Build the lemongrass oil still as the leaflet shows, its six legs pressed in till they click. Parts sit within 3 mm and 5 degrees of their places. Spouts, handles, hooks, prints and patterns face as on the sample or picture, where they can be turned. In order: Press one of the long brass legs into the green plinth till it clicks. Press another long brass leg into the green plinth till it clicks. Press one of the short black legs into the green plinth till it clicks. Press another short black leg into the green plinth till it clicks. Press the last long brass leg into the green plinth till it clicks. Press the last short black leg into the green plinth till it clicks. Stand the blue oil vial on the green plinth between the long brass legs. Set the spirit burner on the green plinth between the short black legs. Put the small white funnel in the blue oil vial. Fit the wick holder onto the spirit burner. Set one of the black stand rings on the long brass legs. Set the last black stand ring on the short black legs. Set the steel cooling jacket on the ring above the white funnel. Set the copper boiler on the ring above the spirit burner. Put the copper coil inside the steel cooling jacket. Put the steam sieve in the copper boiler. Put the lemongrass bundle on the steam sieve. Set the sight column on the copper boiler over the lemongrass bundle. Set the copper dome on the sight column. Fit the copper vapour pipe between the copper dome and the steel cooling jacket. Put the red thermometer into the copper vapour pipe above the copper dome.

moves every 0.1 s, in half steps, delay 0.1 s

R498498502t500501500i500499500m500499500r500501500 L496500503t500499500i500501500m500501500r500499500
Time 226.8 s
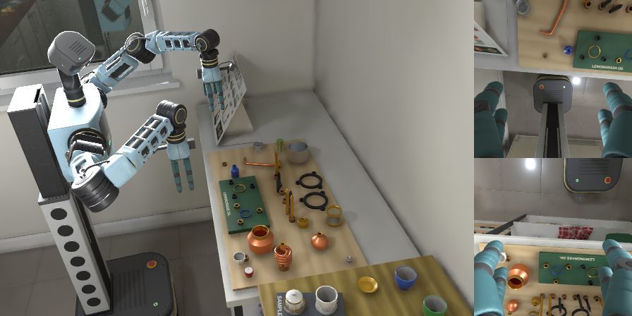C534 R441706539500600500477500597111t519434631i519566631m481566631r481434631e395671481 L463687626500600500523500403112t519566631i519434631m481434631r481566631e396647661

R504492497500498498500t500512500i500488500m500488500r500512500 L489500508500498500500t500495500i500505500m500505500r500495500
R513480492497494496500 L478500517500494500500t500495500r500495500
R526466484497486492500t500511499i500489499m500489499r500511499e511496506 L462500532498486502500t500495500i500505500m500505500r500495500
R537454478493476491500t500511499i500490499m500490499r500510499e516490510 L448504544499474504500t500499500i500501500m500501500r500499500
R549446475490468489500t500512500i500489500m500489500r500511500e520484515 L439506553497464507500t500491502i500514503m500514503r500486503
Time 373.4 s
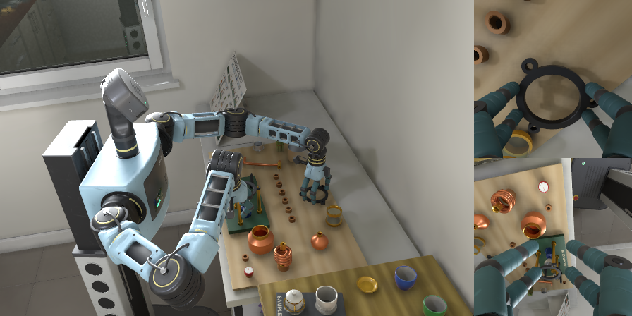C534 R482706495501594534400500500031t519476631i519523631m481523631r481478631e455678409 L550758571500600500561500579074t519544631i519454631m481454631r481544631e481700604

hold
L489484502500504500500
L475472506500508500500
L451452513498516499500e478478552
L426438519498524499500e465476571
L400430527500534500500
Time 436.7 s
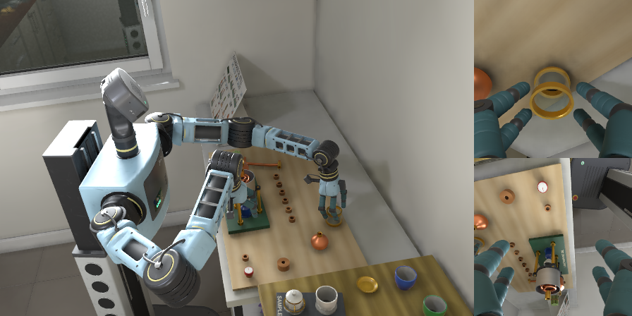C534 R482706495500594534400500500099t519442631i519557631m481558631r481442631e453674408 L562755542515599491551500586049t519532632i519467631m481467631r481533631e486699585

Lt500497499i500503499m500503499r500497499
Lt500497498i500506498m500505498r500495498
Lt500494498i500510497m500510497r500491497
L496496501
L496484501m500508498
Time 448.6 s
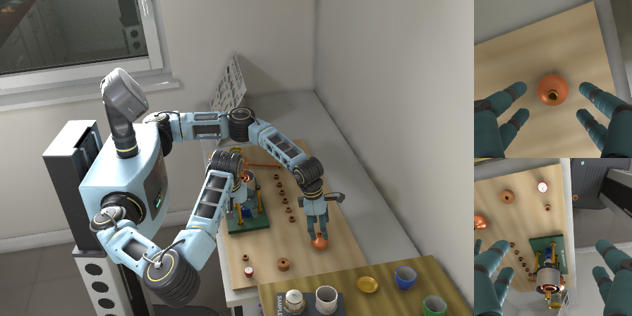C534 R482706494500594534400500500099t519442631i519557631m481558631r481442631e453674408 L546748516517598497481500402060t519538631i519462631m481462631r481538631e488687577

L497532501
L497544501
L497548501
L497550501
L497542501
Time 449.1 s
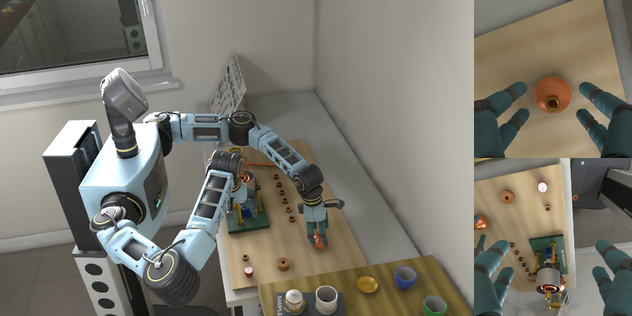C534 R482706494500594534400500500099t519442631i519557631m481558631r481442631e453674408 L546756516517599497481500402060t519538631i519462631m481462631r481538631e488690576

L497532501
L496524501
L497518501
hold
hold
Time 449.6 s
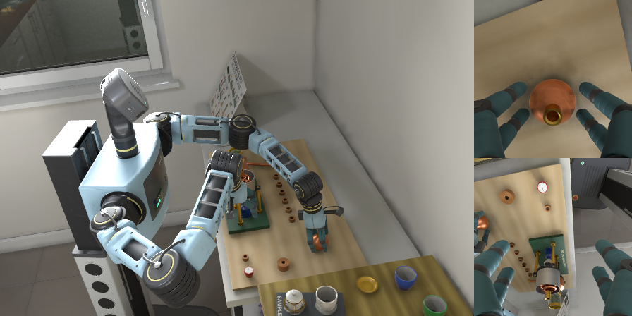C534 R482706494500594534400500500099t519442631i519557631m481558631r481442631e453674408 L546762516517598497481500402060t519538631i519462631m481462631r481538631e488693575

hold
hold
Lt500494500i500506500m500506500r500494500
Lt500488500i500512500m500512500r500488500
Lt500488500i500512500m500512500r500488500
Lt500498499i500504499m500504499r500496499
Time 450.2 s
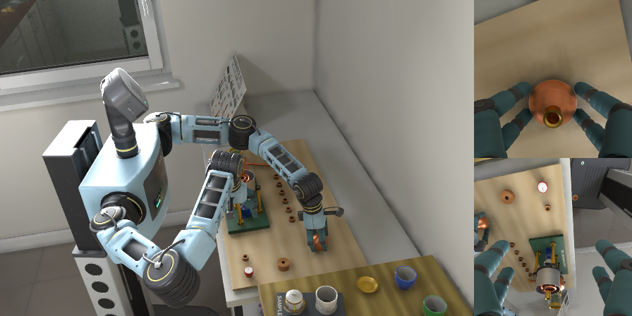C534 R482706494500594534400500500099t519442631i519557631m481558631r481442631e453674408 L546762516517598497481500402044t519530631i519469631m481469631r481531631e488693575

Lt500495499i500509498m500510498r500491498
Lt500490497i500516495m500517495r500483495
L497496501t500487496i500519494m500520494r500480494
L496484501t500488497i500517495
L494466506500502500500
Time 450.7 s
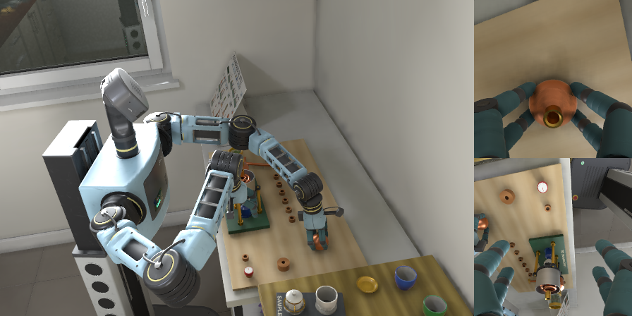C534 R482706494500594534400500500099t519442631i519557631m481558631r481442631e453674408 L546763516517598497481500402037t519526630i519473630m481473631r481528631e488693575

L481440519500508500500t499490497
L467418535500516500500
L449404557500526500500
L437400574500534500500e482446610
L427402585500538500500e470448619
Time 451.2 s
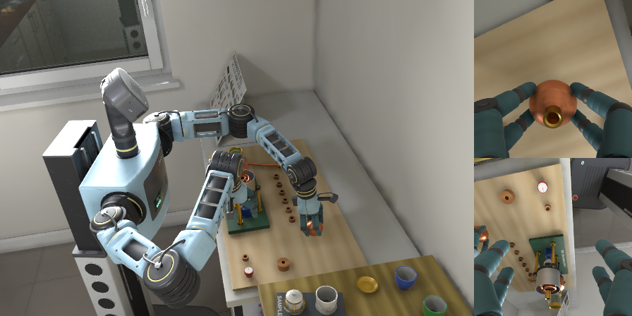C534 R482706494500594534400500500099t519442631i519557631m481558631r481442631e453674408 L541749521517598495472500404037t519526630i519473630m481473631r481527630e488687584

L420404591500540500500
L415408594499540502500
L415412596501540503500
L412418597501540503500
L411420599501542503500
